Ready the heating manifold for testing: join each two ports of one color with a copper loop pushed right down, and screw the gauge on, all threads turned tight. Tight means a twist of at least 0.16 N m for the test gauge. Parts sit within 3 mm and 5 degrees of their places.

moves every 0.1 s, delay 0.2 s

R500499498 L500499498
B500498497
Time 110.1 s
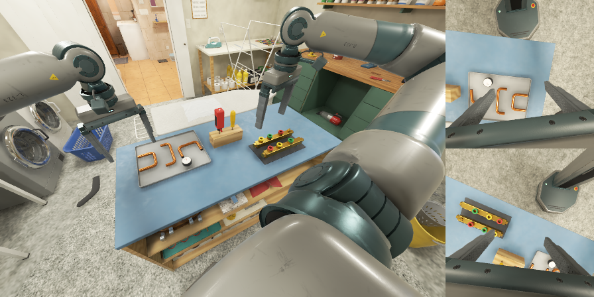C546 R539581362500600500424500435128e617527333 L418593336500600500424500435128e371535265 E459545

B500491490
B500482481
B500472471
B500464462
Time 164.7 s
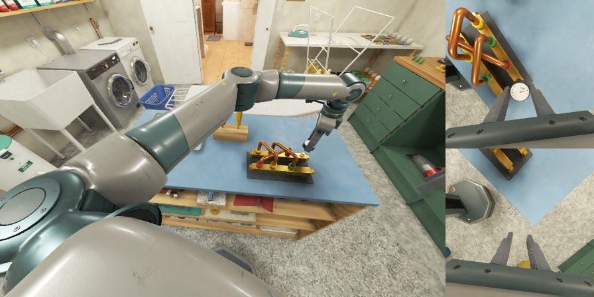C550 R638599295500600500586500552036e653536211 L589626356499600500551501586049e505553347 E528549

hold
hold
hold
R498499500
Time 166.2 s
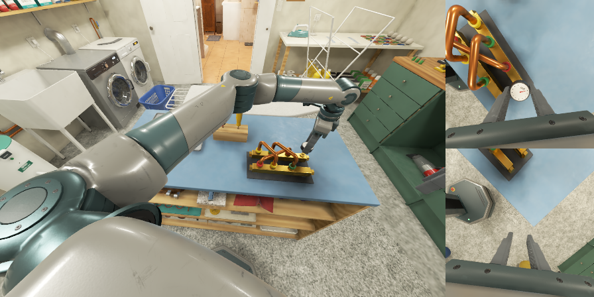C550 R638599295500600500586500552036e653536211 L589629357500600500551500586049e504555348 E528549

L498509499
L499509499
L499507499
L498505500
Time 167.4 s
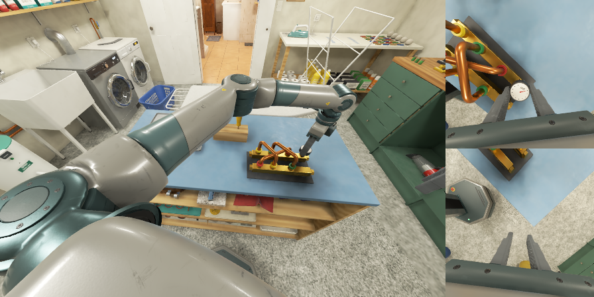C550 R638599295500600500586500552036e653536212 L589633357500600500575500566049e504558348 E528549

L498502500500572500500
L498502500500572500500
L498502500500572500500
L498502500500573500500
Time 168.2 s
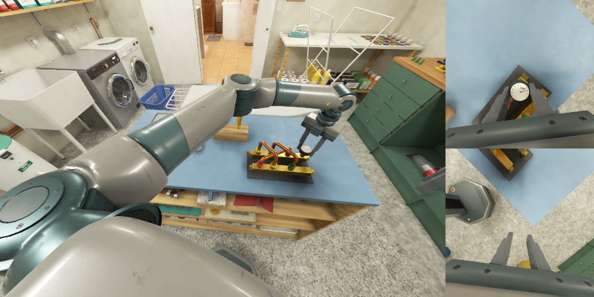C550 R638599295500600500586500552036e653536212 L589633356500600500559500419049e504558348 E528549

L497502501500572500500
L497502501500572500500
L497502501500573500500
L498502501500573500500
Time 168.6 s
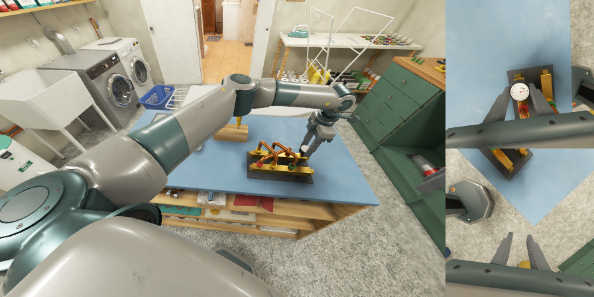C550 R638599295500600500586500552036e653536212 L589634357500600500480500402049e504558348 E528549

L498502501500573500500
L498502501500572500500
L498502501500572500500
L498502501500572500500
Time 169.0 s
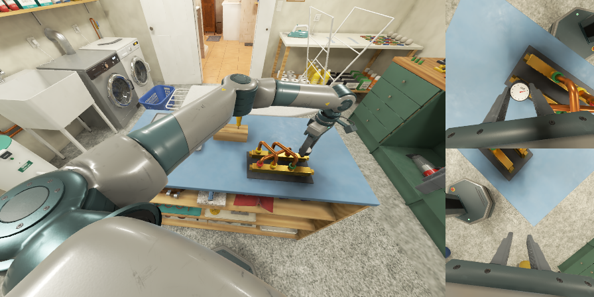C550 R638599295500600500586500552036e653536212 L589634357500600500413500450049e504558348 E528549

L498502501500573500500
L498502501500573500500
L498502501500573500500
L498502501500572500500
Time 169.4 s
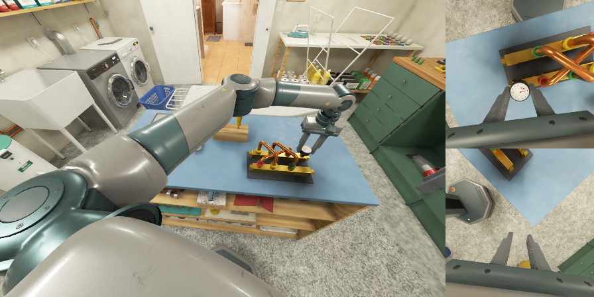C550 R638599295500600500586500552036e653536212 L589634356500600500405500531049e504558348 E528549

L498502501500568500500
L498502501500549500500
L498502501500527500500
hold
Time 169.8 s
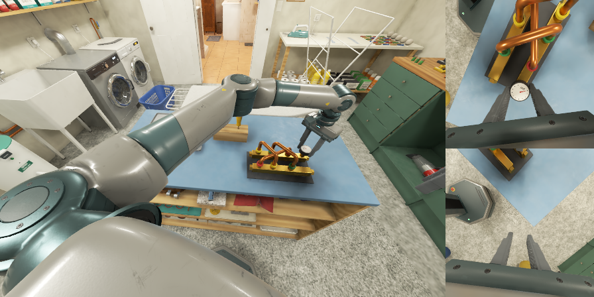C550 R638599295500600500586500552036e653536212 L589634356500600500456500590049e504558348 E528549

hold
hold
hold
L499499500
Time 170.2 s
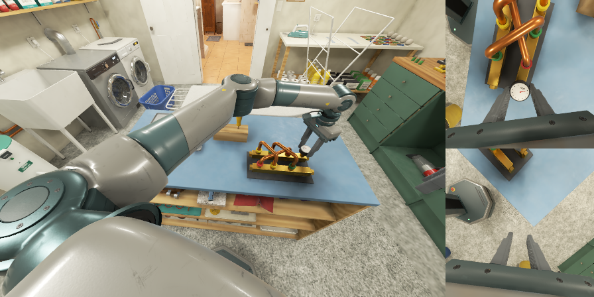C550 R638599295500600500586500552036e653536212 L589634357500600500470500595049e504558348 E528549

hold
hold
hold
L498499499
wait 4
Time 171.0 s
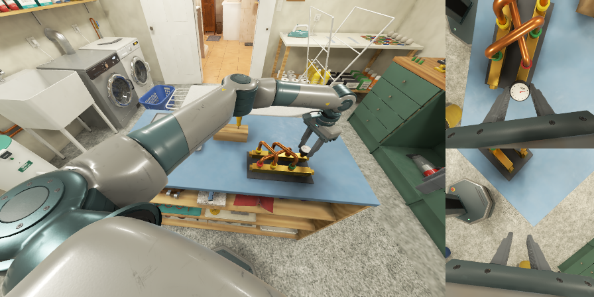C550 R638599295500600500586500552036e653536211 L589634356500600500470500595049e504558348 E528549

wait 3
L498500500500477500512
L498502501500454500500
L498502501500436500500
L499501500500430500500
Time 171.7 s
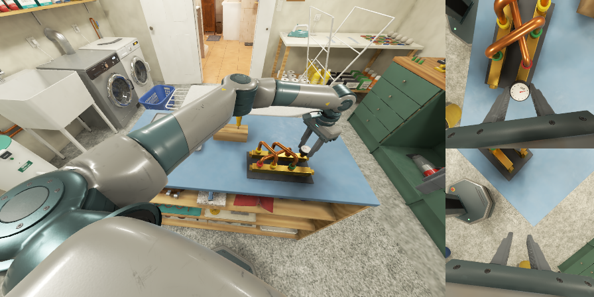C550 R638599295500600500586500552036e653536211 L589634356500600500465500594057e504558348 E528549

L499500500500429500500
L498499499500428500500
L498499499500428500500
L498499499500428500500
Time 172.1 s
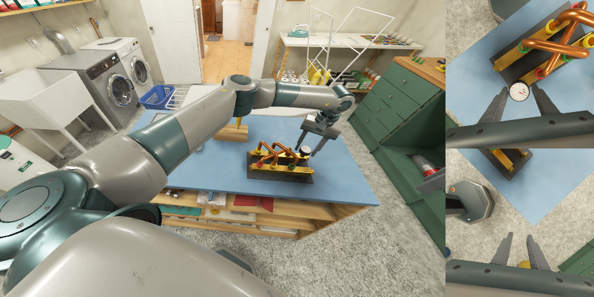C550 R638599295500600500586500552036e653536211 L589634356500600500410500543061e504558347 E528549

L498499500500428500500
L498499500500428500500
L498499499500428500500
L499499499501428500500
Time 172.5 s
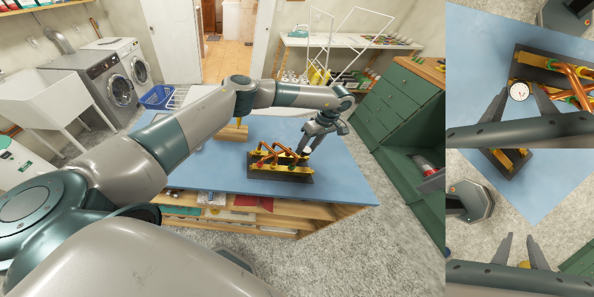C550 R638599295500600500586500552036e653536211 L589635356500600500408500462061e504558347 E528549

L499499499501428500500
L499499499500428500500
L498498500500428500500
L498499500500429500500
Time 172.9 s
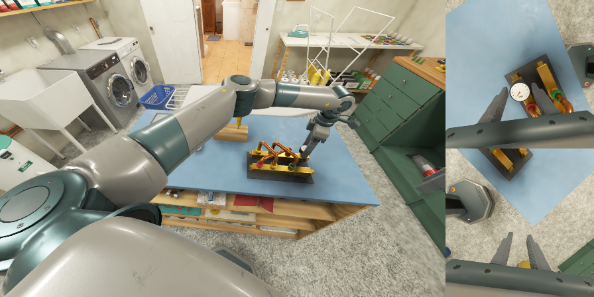C550 R638599295500600500586500552036e653536211 L589635356500600500467500406061e504558347 E528549

L498499500501429500500
L498499499501428500500
L498499499501428500500
L498498499500428499500
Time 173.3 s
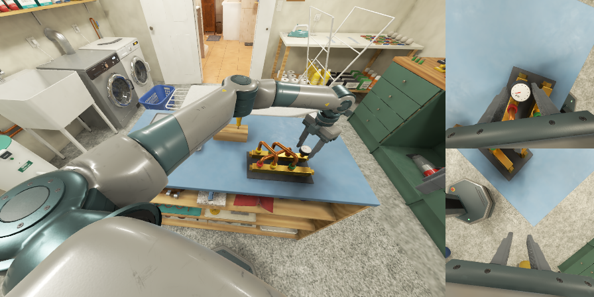C550 R638599295500600500586500552036e653536211 L589635357499600500547500412061e504558347 E528549

L498499500500428499500
L499499500500428500500
L499499499500428500500
L499499498500432500500
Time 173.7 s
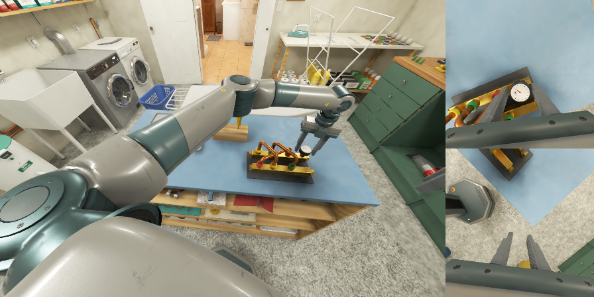C550 R638599295500600500586500552036e653536211 L589634357500600500597500477061e503558348 E528549

L498499499500452500500
L498499500500474500500
hold
hold
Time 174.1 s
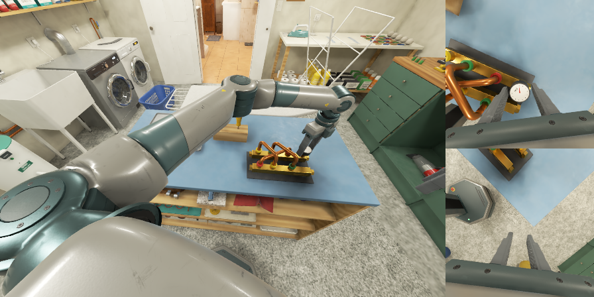C550 R638599295500600500586500552036e653536211 L589635356500600500586500551061e504558348 E528549

hold
hold
L498499499500500500460
L498499499500500500460
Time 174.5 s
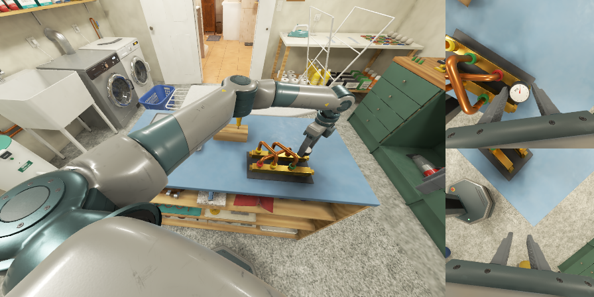C550 R638599295500600500586500552036e653536211 L589635357500600500582500558061e504559347 E528549

L499499499500500500460
L499499499500500500490
L499499499500512500490
L499499499500535500490
L499499499500555500500
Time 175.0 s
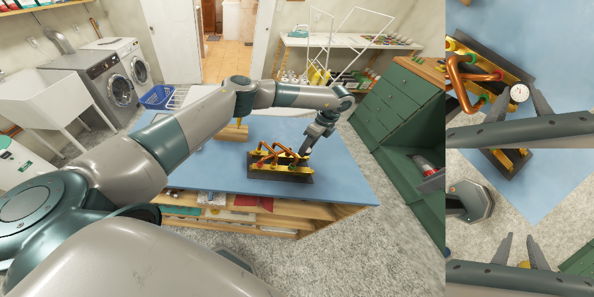C550 R638599295500600500586500552036e653536211 L589635357500600500582500558049e504559347 E528549

L498499499500567500500
L498499499500570500500
L498499499500572500500
L498499499500572500500
